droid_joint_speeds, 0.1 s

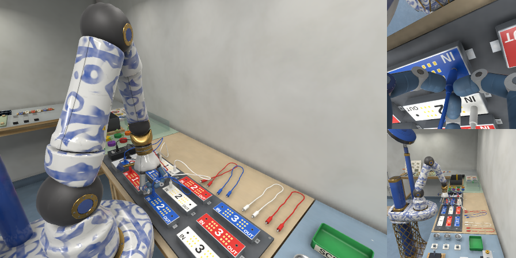R joints -13 19 27 137 -30 38 31, 305 136 62, 0 -21 -98, 82 56 -12, 13, tips 0 -16 131, 10 6 127, -13 10 131. Torso joints 570. Base. Camera 42 -385 538, 62 69 -37, 75 -66 1

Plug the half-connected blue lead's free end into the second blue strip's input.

[1.11, -0.20, 0.45, 0.27, 1.07, -0.55, -1.57, 0.90, 0.000, 0.036, 0.013, 0.000, -0.004, 0.040, 0.018, -0.035, 0.012, 0.000, 0.000, 0.000, 0.00]
